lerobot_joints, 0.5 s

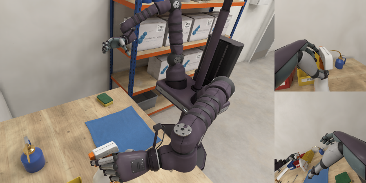R joints 25 -7 0 120 94 53 -60, 528 -216 320, 40 89 -23, 90 -33 28, 114, tips 15 -24 137, 21 109 141, 4 109 141, -13 110 136, -28 111 118. L joints 12 50 -7 39 63 45 -40, 860 293 218, 39 -70 -61, -90 -13 -42, 38, tips 16 -5 140, 15 -80 140, 7 -35 79, -9 -32 70, -22 -32 62. Torso joints 519. Camera 1000 601 737, -50 -64 -59, -82 56 10
{"right_j1.pos": 25.2, "right_j2.pos": -6.8, "right_j3.pos": -0.3, "right_j4.pos": 119.9, "right_j5.pos": 93.8, "right_j6.pos": 53.2, "right_j7.pos": -59.6, "right_grip.pos": 100, "right_thumb_x.pos": 15.1, "right_thumb_y.pos": -24.4, "right_thumb_z.pos": 137.4, "right_index_x.pos": 21.1, "right_index_y.pos": 109.2, "right_index_z.pos": 140.6, "right_middle_x.pos": 3.9, "right_middle_y.pos": 109.5, "right_middle_z.pos": 140.5, "right_ring_x.pos": -12.6, "right_ring_y.pos": 110.0, "right_ring_z.pos": 135.9, "right_little_x.pos": -28.1, "right_little_y.pos": 111.1, "right_little_z.pos": 118.2, "left_j1.pos": 12.0, "left_j2.pos": 50.4, "left_j3.pos": -7.5, "left_j4.pos": 38.9, "left_j5.pos": 62.8, "left_j6.pos": 45.4, "left_j7.pos": -40.0, "left_grip.pos": 33, "left_thumb_x.pos": 15.8, "left_thumb_y.pos": -4.7, "left_thumb_z.pos": 139.6, "left_index_x.pos": 14.9, "left_index_y.pos": -80.1, "left_index_z.pos": 140.2, "left_middle_x.pos": 6.7, "left_middle_y.pos": -35.3, "left_middle_z.pos": 78.7, "left_ring_x.pos": -8.9, "left_ring_y.pos": -32.5, "left_ring_z.pos": 69.5, "left_little_x.pos": -22.2, "left_little_y.pos": -31.9, "left_little_z.pos": 61.9, "t1.pos": 519.3}

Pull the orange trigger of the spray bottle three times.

{"right_j1.pos": 25.2, "right_j2.pos": -6.8, "right_j3.pos": -0.3, "right_j4.pos": 119.9, "right_j5.pos": 93.8, "right_j6.pos": 53.2, "right_j7.pos": -59.6, "right_grip.pos": 100, "right_thumb_x.pos": 15.1, "right_thumb_y.pos": -24.4, "right_thumb_z.pos": 137.4, "right_index_x.pos": 21.1, "right_index_y.pos": 109.2, "right_index_z.pos": 140.6, "right_middle_x.pos": 3.9, "right_middle_y.pos": 109.5, "right_middle_z.pos": 140.5, "right_ring_x.pos": -12.6, "right_ring_y.pos": 110.0, "right_ring_z.pos": 135.9, "right_little_x.pos": -28.1, "right_little_y.pos": 111.1, "right_little_z.pos": 118.2, "left_j1.pos": 12.0, "left_j2.pos": 50.1, "left_j3.pos": -7.4, "left_j4.pos": 39.5, "left_j5.pos": 62.9, "left_j6.pos": 45.3, "left_j7.pos": -40.3, "left_grip.pos": 14, "left_thumb_x.pos": 17.1, "left_thumb_y.pos": -45.1, "left_thumb_z.pos": 131.9, "left_index_x.pos": 18.1, "left_index_y.pos": -40.5, "left_index_z.pos": 128.1, "left_middle_x.pos": 6.7, "left_middle_y.pos": -35.3, "left_middle_z.pos": 70.7, "left_ring_x.pos": -8.9, "left_ring_y.pos": -33.5, "left_ring_z.pos": 62.4, "left_little_x.pos": -22.2, "left_little_y.pos": -33.2, "left_little_z.pos": 55.7, "t1.pos": 519.3}
